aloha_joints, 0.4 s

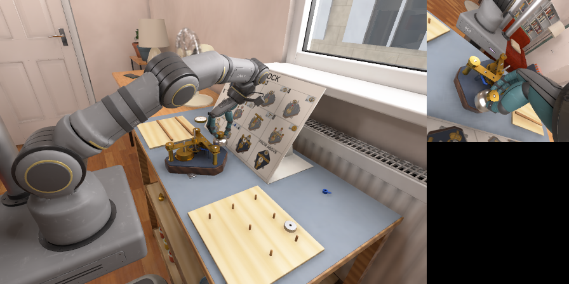R joints 5 57 36 52 -7 108 -139, 481 122 92, 0 0 -100, -96 28 0, 21, tips 13 20 104, 21 54 106, 6 54 106. Torso joints 450. Base. Camera 154 -435 428, 41 76 -50, 88 -47 1
[0.091, 0.992, 0.631, 0.905, -0.118, 1.880, -2.431, 0.26, 0.013, 0.020, 0.104, 0.021, 0.054, 0.106, 0.006, 0.054, 0.106, 0.450, 0.000, 0.000, 0.000]

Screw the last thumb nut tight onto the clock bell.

[0.304, 0.781, 0.621, 1.274, 0.171, 1.452, -2.002, 0.04, 0.014, 0.032, 0.101, 0.019, 0.050, 0.104, 0.005, 0.049, 0.103, 0.450, 0.000, 0.000, 0.000]
